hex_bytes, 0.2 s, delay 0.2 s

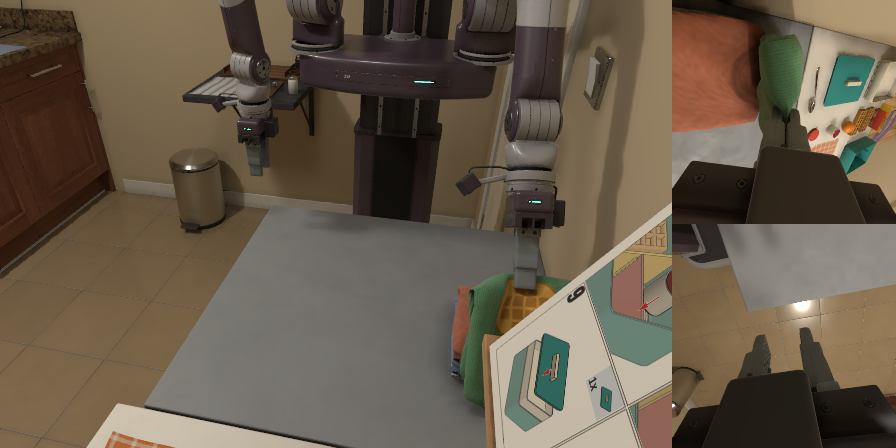R -169 482 988, 0 100 1, -22 1 -98, 34. L 269 436 534, -5 84 -55, -21 -55 -81, 6. Base. Camera 1424, 0 54 84, 100 -1 0

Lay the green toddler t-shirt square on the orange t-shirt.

800800800800800800A207FC76E7DF78A813801EC4800800800
